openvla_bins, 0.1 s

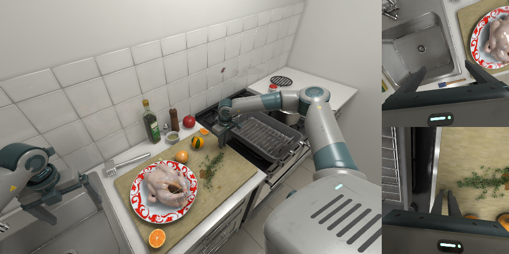R 176 103 1002, 4 74 67, -78 44 -44, 14. L -370 268 577, 4 74 67, 88 -35 33, 126. Base. Camera 788, -4 -74 -67

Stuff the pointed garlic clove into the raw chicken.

125 122 119 128 128 128 22 128 128 128 128 128 128 251 128 128 128
